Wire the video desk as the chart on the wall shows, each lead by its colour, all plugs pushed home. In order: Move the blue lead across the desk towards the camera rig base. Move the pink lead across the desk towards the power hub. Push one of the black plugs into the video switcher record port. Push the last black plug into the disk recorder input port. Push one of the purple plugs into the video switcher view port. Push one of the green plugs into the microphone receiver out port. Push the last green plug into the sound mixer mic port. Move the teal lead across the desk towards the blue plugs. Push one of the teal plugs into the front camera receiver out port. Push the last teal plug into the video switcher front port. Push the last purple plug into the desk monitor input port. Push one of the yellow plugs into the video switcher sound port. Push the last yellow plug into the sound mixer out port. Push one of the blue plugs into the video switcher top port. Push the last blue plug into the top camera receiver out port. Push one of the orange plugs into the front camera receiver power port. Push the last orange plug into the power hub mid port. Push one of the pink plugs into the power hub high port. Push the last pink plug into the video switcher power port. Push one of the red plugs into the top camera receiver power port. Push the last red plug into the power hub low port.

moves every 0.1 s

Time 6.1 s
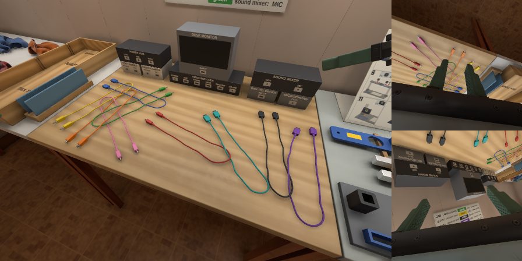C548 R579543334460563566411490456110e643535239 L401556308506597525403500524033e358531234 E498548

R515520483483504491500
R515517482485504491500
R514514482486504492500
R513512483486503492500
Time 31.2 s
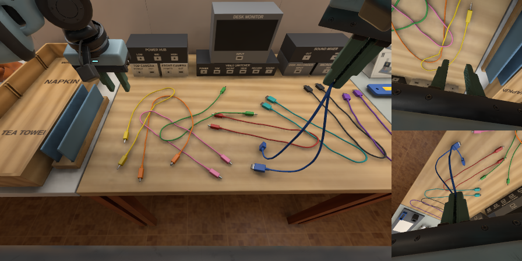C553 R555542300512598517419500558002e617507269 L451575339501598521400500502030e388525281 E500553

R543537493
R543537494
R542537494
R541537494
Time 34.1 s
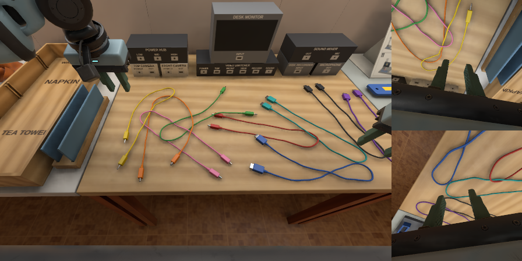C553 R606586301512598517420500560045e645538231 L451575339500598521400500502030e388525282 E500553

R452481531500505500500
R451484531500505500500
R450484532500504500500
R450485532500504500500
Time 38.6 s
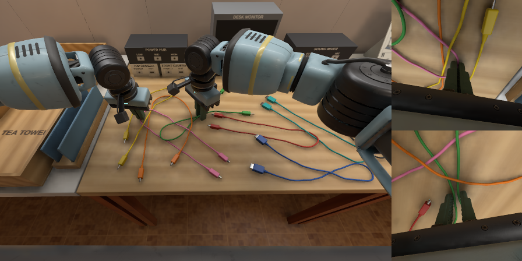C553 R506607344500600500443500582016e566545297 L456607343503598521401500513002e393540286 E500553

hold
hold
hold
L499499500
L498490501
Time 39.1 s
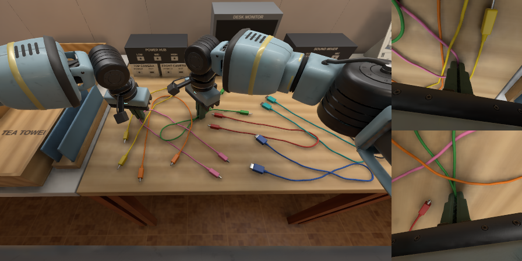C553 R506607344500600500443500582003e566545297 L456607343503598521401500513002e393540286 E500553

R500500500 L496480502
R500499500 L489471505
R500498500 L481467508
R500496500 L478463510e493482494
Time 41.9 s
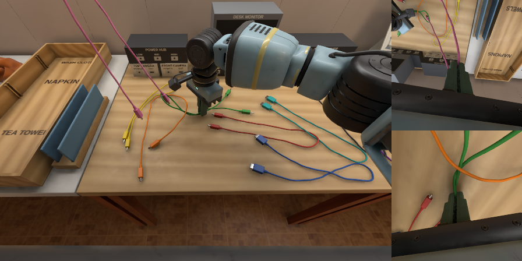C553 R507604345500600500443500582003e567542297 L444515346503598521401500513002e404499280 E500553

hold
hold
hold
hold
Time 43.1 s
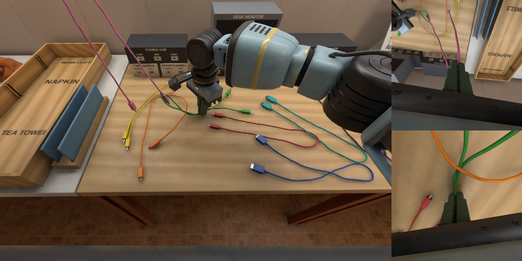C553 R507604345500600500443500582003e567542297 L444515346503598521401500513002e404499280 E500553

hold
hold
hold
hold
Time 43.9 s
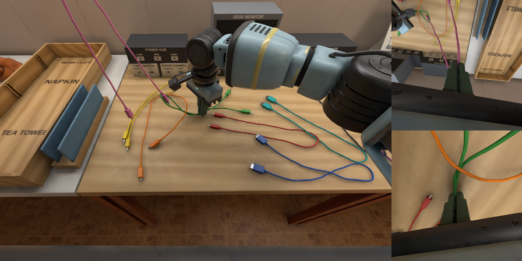C553 R507604345500600500443500582003e567542297 L444515346503598521401500513002e404499280 E500553

hold
hold
hold
hold
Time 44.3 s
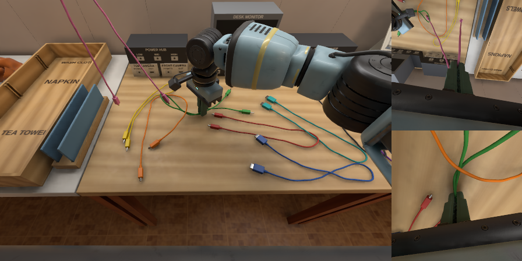C553 R507604345500600500443500582003e567542297 L444515346503598521401500513002e404499280 E500553

hold
hold
hold
hold
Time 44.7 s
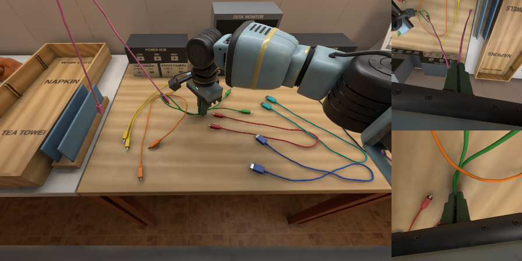C553 R507604345500600500443500582003e567542297 L444515346503598521401500513002e404499280 E500553

hold
hold
hold
hold
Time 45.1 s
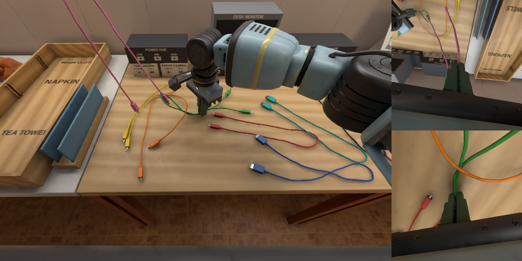C553 R507604345500600500443500582003e567542297 L444515346503598521401500513002e404499280 E500553

hold
hold
hold
hold
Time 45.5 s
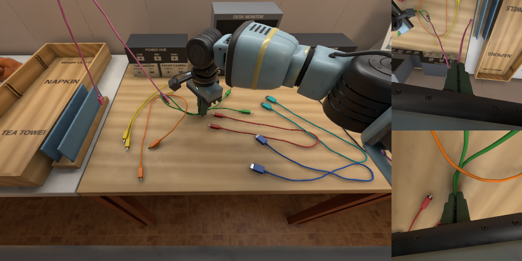C553 R507604345500600500443500582003e567542297 L444515346503598521401500513002e404499280 E500553

hold
hold
hold
hold
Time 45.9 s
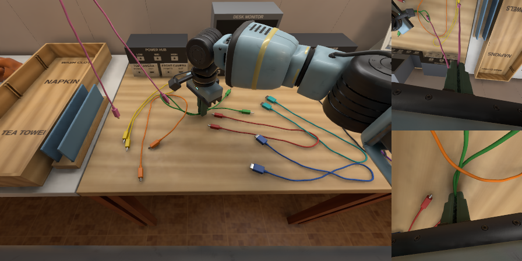C553 R507604345500600500443500582003e567542297 L444515346503598521401500513002e404499280 E500553

hold
hold
hold
hold
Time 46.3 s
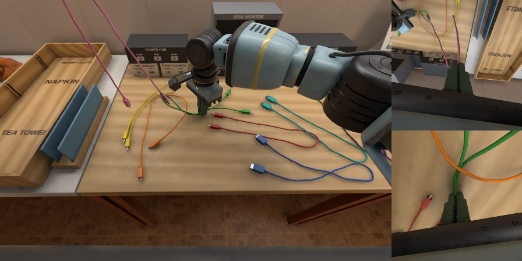C553 R507604345500600500443500582003e567542297 L444515346503598521401500513002e404499280 E500553

hold
hold
hold
hold
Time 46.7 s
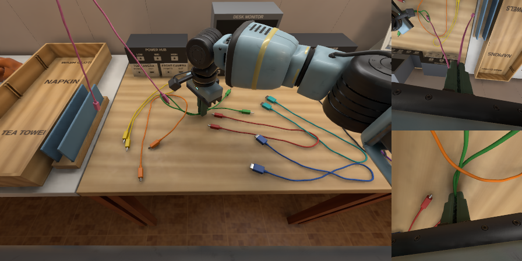C553 R507604345500600500443500582003e567542297 L444515346503598521401500513002e404499280 E500553

hold
hold
hold
hold
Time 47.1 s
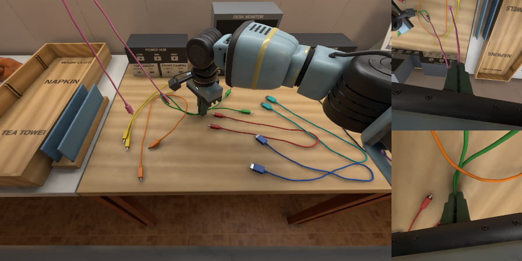C553 R507604345500600500443500582003e567542297 L444515346503598521401500513002e404499280 E500553

hold
hold
hold
hold
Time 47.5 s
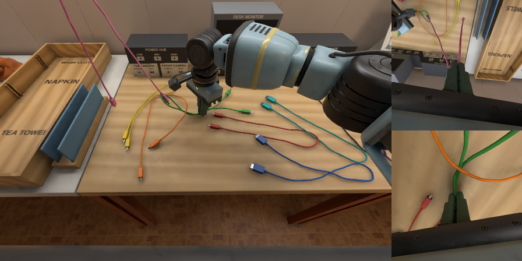C553 R507604345500600500443500582003e567542297 L444515346503598521401500513002e404499280 E500553

hold
hold
hold
hold
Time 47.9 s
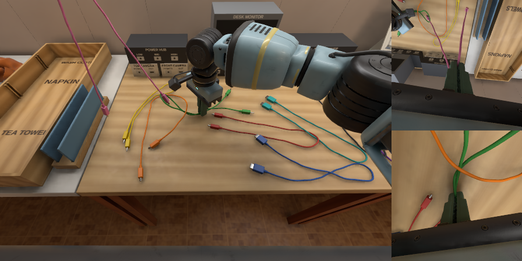C553 R507604345500600500443500582003e567542297 L444515346503598521401500513002e404499280 E500553

hold
hold
hold
hold
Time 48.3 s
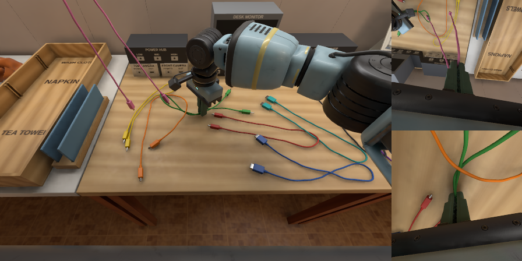C553 R507604345500600500443500582003e567542297 L444515346503598521401500513002e404499280 E500553

hold
hold
hold
hold
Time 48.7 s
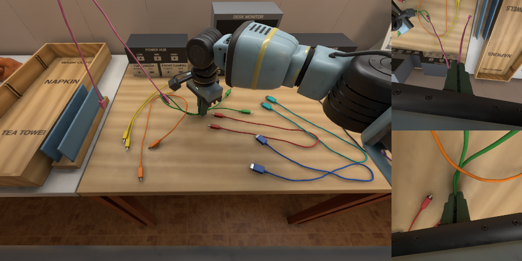C553 R507604345500600500443500582003e567542297 L444515346503598521401500513002e404499280 E500553

L506494498
L512487495
L517483493
L517482493
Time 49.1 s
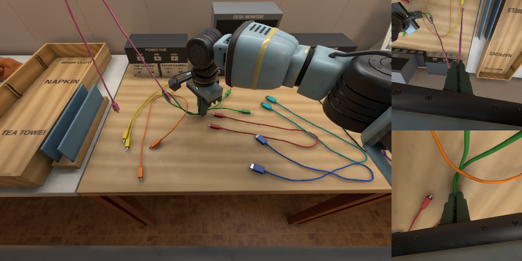C553 R507604345500600500443500582003e567542297 L449509344503598521401500513002e407497280 E500553

L517482494
L517481493
L517481493
L516481494
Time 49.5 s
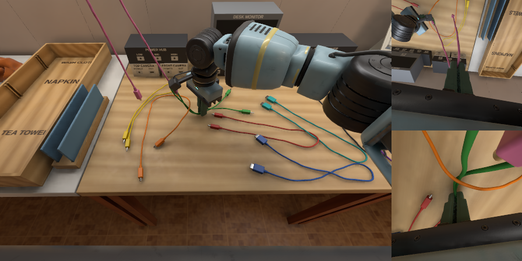C553 R507604345500600500443500582003e567542297 L457501341503598521401500513002e415492279 E500553

L516479494e522485495
L515479495e523485494
L513480495e522486494
L510483496e520487493
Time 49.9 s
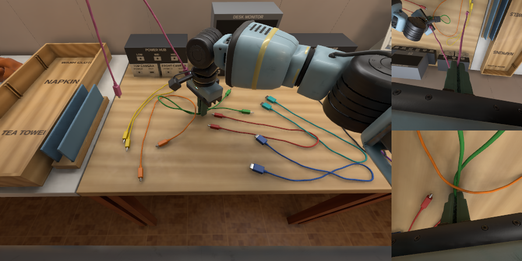C553 R507604345500600500443500582003e567542297 L463492339503598521401500513002e425486277 E500553

L506490498e513492495
hold
hold
R500500500
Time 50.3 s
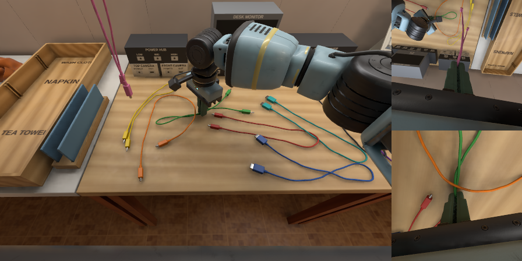C553 R507604345500600500443500582003e567542297 L464491339503598521401500513002e428484276 E500553

hold
hold
hold
hold
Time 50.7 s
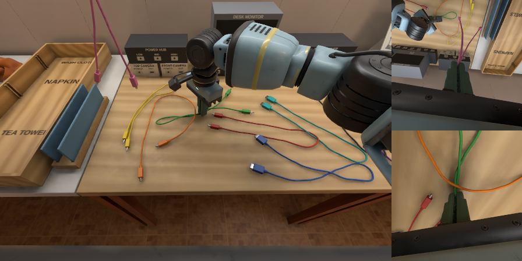C553 R507604345500600500443500582003e567542297 L464491339503598521401500513002e428484276 E500553

hold
hold
hold
hold
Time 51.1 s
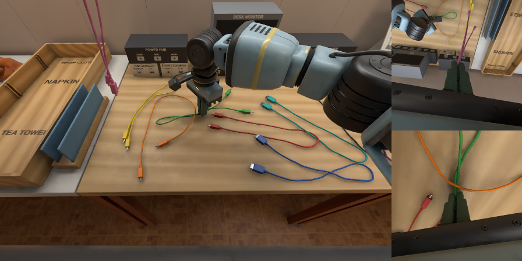C553 R507604345500600500443500582003e567542297 L464491339503598521401500513002e428484276 E500553

hold
hold
hold
hold
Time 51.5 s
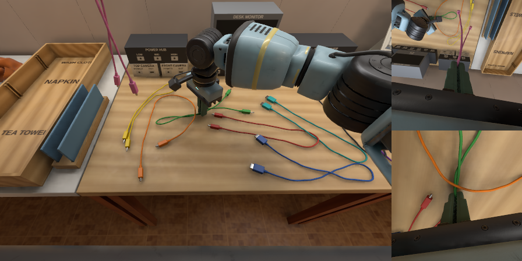C553 R507604345500600500443500582003e567542297 L464491339503598521401500513002e428484276 E500553

hold
hold
hold
hold
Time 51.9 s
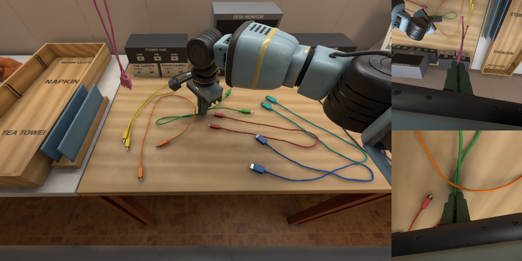C553 R507604345500600500443500582003e567542297 L464491339503598521401500513002e428484276 E500553

hold
hold
hold
hold
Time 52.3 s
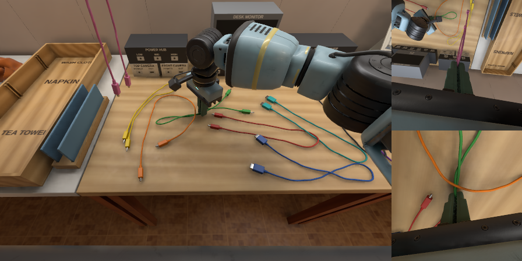C553 R507604345500600500443500582003e567542297 L464491339503598521401500513002e428484276 E500553

hold
hold
hold
hold
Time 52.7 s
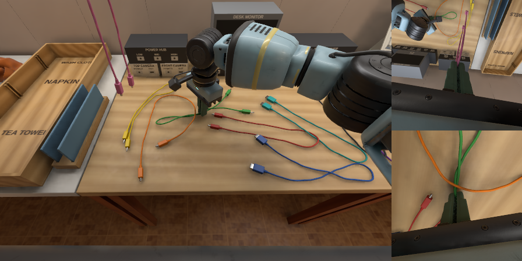C553 R507604345500600500443500582003e567542297 L464491339503598521401500513002e428484276 E500553

hold
hold
hold
hold
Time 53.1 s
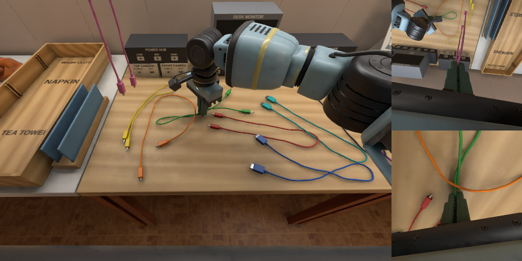C553 R507604345500600500443500582003e567542297 L464491339503598521401500513002e428484276 E500553

hold
hold
hold
hold
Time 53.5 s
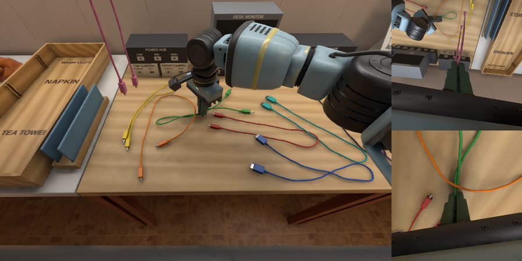C553 R507604345500600500443500582003e567542297 L464491339503598521401500513002e428484276 E500553

hold
hold
hold
hold
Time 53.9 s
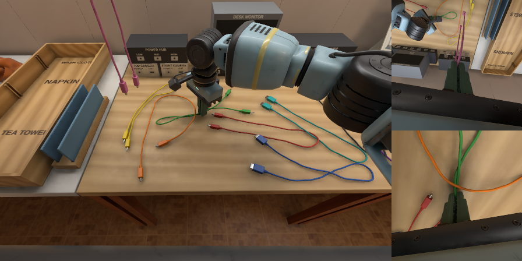C553 R507604345500600500443500582003e567542297 L464491339503598521401500513002e428484276 E500553

hold
hold
hold
hold
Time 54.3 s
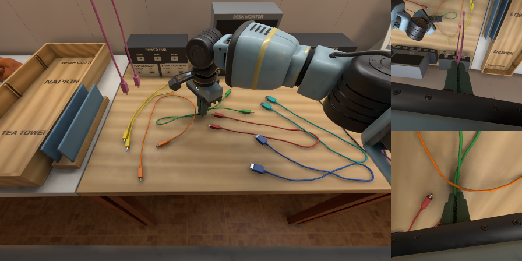C553 R507604345500600500443500582003e567542297 L464491339503598521401500513002e428484276 E500553

hold
hold
hold
hold
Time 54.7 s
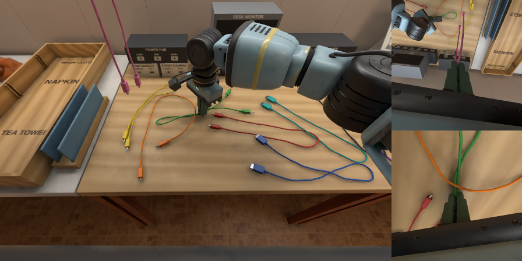C553 R507604345500600500443500582003e567542297 L464491339503598521401500513002e428484276 E500553

hold
hold
R499505505 L508505493499505500500
R498509510500500500540 L516510485497510501500
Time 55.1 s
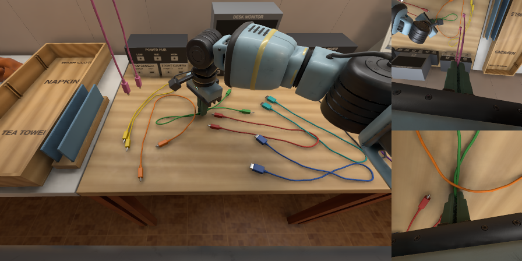C553 R507605346500600500443500582003e567543297 L466492337503598520402500518002e427484276 E500553

R499507507500500500540 L522514479496515501500
R500500502500500500540 L526516475495518501500
R500489500 L528516472495518501500
R501477500500499500500 L528516472495518502500
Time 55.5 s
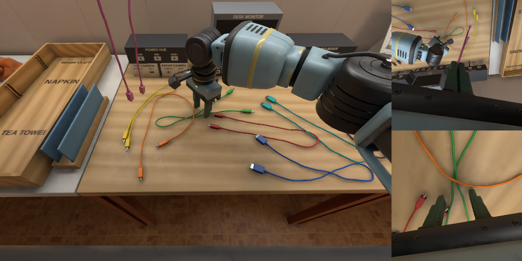C553 R507603347500600500443500582045e565543297 L477499325505599512410500543002e424487278 E500553

R508464497500497499500 L527517473496519502500e502503504
R518457493501494498500 L528517473496519502500e504502503
R533459488502488498500 L527516473496518503500
R547468482502483498500e553479490 L527517473496518503500
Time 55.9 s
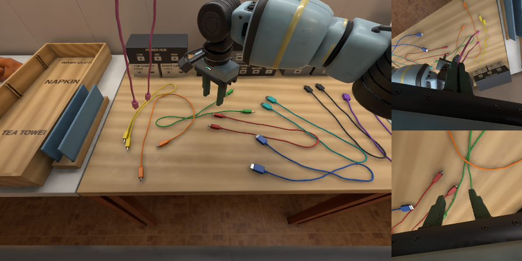C553 R518586343502600503432499573045e575534296 L489507313503600505425499567002e426488280 E500553

R555474480502480497500 L526518475496518503500
R557476479503479497500 L524520477497516503500
R556478478503479497500 L520524481498514502500e510516512
R557477478503478497500 L516526485498512501500e507519513
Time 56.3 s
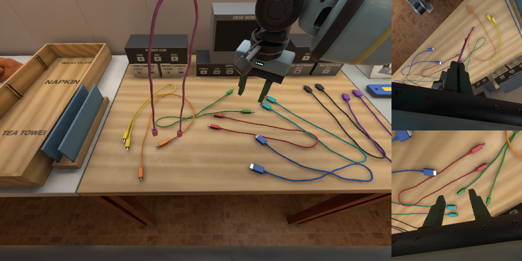C553 R542576334505599509413499549045e600528288 L499516304501600501443500582002e430493283 E500553

R557478478503478498500e552491466 L510530492499509501500e500514509
R557477478503479498500 L506533499500506500500e495513507
R556477478504479498500 L502536511501504498500e491519510
R556478479504478499500 L498537524501502496500e489524512
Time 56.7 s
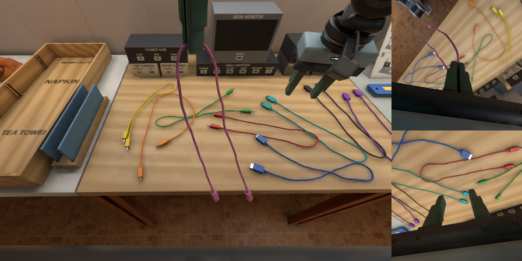C553 R566565324503598517402500518045e622526271 L501531306502600501451500587002e428500288 E500553

R556478479504478499500 L496537534502501495500e488524511
R555478479504479500500 L494538539503500495500e489524510
R551479480503480500500 L494537540504500495500e489523508
R546481481503482500500 L494537540504500495500
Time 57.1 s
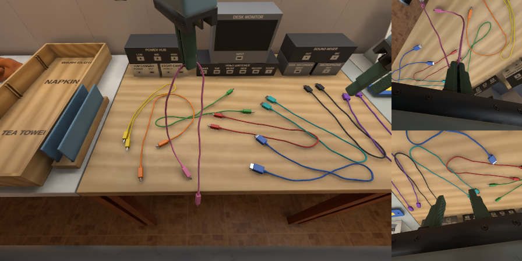C553 R589556314497597523401500486045e637528249 L499548322510599505451500587002e423510292 E500553

R535485486503487500500 L494538539504500495500
R524490491502491500500 L493539539504500494500
R511495496 L493539538504500494500
R503499499 L493541537503500494500
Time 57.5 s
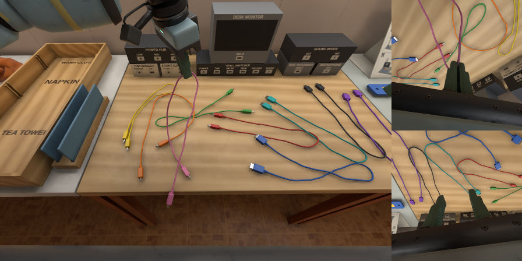C553 R598552311493596526403500475045e642530239 L496565339518598510451500587002e420523295 E500553

L494541536503500494500
L494541536504500494500
L494540536504500494500
L494539535504500494500
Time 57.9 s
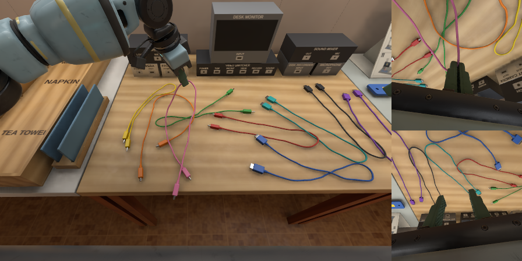C553 R598552311494597525403500476045e642530239 L494583355527595514451500587002e419535297 E500553

L495539534504499494500
L495536531503499495500
L496532526502500497500
L497529522
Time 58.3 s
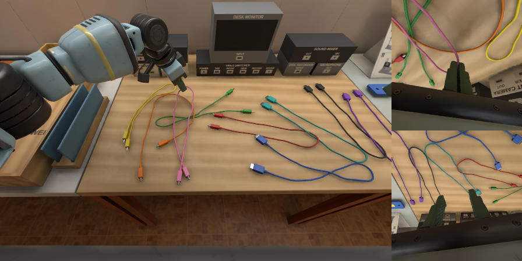C553 R598552311494597525403500476045e642530239 L492599367532593518451501587002e424546297 E500553

L498524517
L499518513501500500540
L499510507501500500540
L499503503501499500538
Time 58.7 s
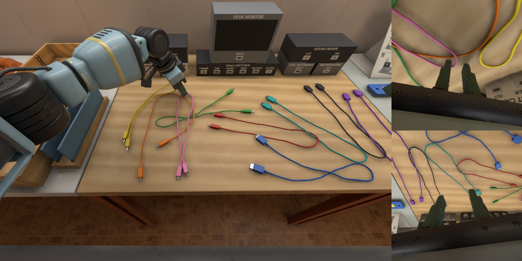C553 R598552311494597525403500476045e642530239 L491606372533593518451500587029e429551298 E500553

hold
L500500500500500500500
hold
L501498499
L501488499e498490501
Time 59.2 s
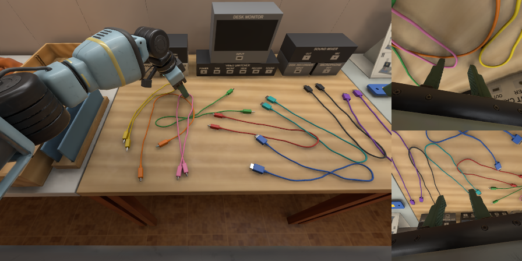C553 R598552311494597525403500476045e642530239 L491605372533593519451500587045e429551298 E500553

L498476499
L491463494500498500500
L482456487499495501500
L467461478499491501500
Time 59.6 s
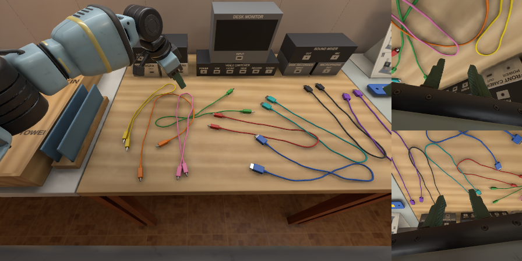C553 R598552311494597525403500476045e642530239 L487591369531593520448500585045e422542297 E500553

L456469470499489501500e443482484
L449475465498487501500e441483478
L448477463498486501500e446486475
L448479462497486502500e449488470
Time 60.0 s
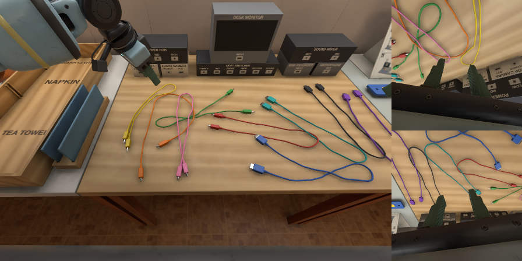C553 R598552311494597525403500476045e642530239 L466579356525594524433499574045e397536288 E500553

L447479462497487502500
L447479463497487501500
L447479463497486501500
L448478463498486501500
